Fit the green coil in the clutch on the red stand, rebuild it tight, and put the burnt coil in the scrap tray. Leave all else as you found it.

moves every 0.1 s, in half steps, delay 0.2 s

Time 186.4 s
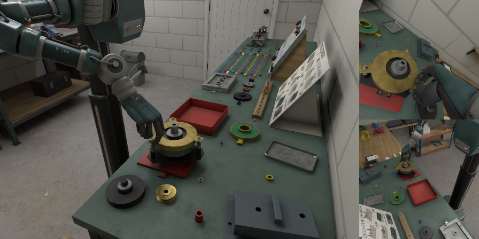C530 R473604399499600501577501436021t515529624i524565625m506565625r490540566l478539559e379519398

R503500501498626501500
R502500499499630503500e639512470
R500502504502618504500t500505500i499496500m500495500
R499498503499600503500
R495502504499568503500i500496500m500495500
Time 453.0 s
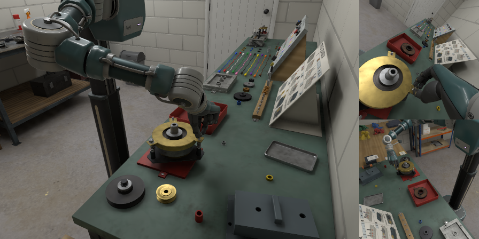C530 R510602402502600505546495588005t515536625i524555625m506556625r490543556l478542551e424531389

hold
Ri499494498m500497499
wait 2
R501500502498500501500t500505499i499497499m500499500
R501500502496500502500t499500500i499500500m500500499
R502500504495500503500t500499500i500501500m500501500
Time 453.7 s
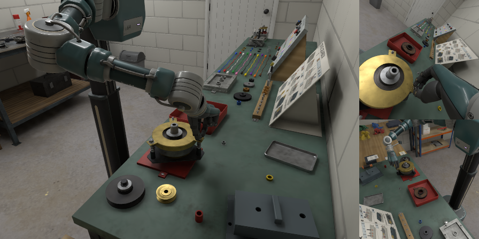C530 R509603402502600505546495588004t515536625i524554625m506556624r490543556l478542551e424532389

R500500504495496503500t500498500i500502500m500502500
R501500502495472503500t500498500i500502500m500503501
R501500502495444503500t500497500i500503500m500503500
R502500504496410500500t500494499i500509499m500508500r500500503l500499503e585508514
R500500504497386499500t500506499i499499499m501499500r500498510l501497509
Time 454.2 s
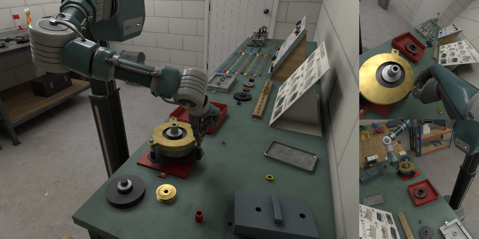C530 R510604401500600501535499594010t515533625i524558626m506558625r490543556l478542551e427532389

R500498504500374500500i499499500e612502530
R498498505501372502500t500506500i500501500m500496501
R500496504498370501500t500501500m500496500
R497498504498374501500t500499500m500495500e570490528
R497498504498392501500m500495500
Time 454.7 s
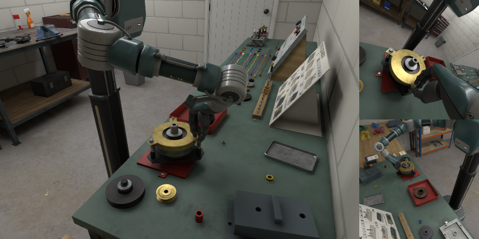C530 R510604402500600500441500581009t515536625i524562625m506558625r490541565l479539559e449533395

R496498502498418501500m500495500
R497500499498452501500t500502499m500499499
Rt501508498i499497499m500498498r500500499l500501499
Rt501513496i499495499m500496497r500500497l501500497
Rt502514496i499494499m499493497
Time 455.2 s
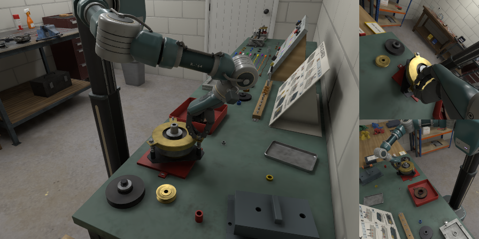C530 R510604402500600500402500522008t515536624i524563625m506554625r490541566l479539560e459531399

Ri499495499r500500497l501501497
R497498499500512500500m499492496r500500497l501501497
R497500499500532500500
R496500500500564500500r500500497l500500498e488506495
R496500500497598499500
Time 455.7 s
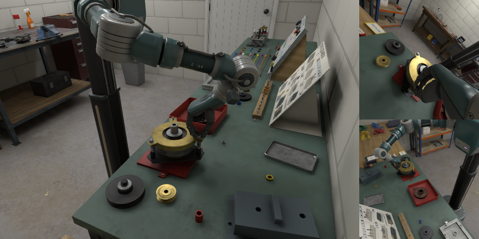C530 R510604402499600500403499525004t514538624i523560625m505554625r490541561l479540555e460531399

R493498499498622501500m501498499r500501497l500500498
R494498501500630500500t504513496i499494498m501501502l500501498e426510472
R492500502502632499500
R493500504500632500500i499493498m500502502r500501498l500501499
R494500505500634500500e388492472
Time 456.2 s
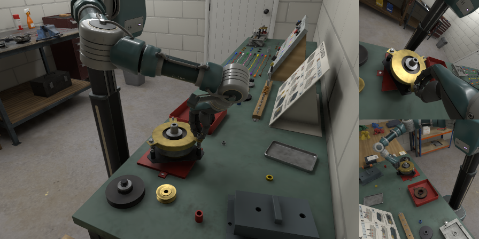C530 R511604401500600499458500591000t513540624i523560625m506548622r490541557l479540552e450533395

R494500505500632500500e385480478
R495500507502626499500
R495500509504614498500t505514495i498492497r499501499l500501499
R497500508504602498500
R498500510502588499500
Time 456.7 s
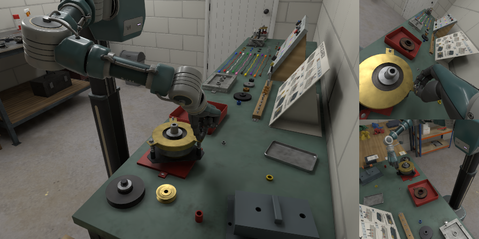C530 R510604401499600499561502579000t513539624i524560625m505548623r490542556l478541551e423530389

R500500509502576499500
R500500509502570499500
R500498509502568499500
R503498510502566499500t506514495i499491497m501502502
R503498510502566499500
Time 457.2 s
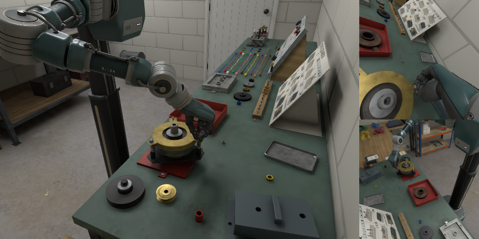C530 R509604401499600499597502523000t513539624i523560625m505548623r489543555l478542550e411526389

R503498510502568499500
R504500509501570497500
R504500509501582497500
R504498509501594497500
R506500508501606497500t506515494m500503502e565530501
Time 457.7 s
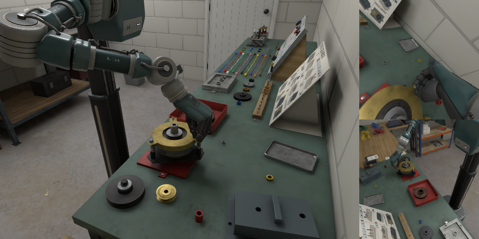C530 R509604401499600499594501466000t514539624i524560625m506548623r489543555l478542550e410528389

R508500507501618497500e589534505
R509498505501628497500e605540513
R508498503499632498500e609544522
R509500500500632500500
R508500498500632500500
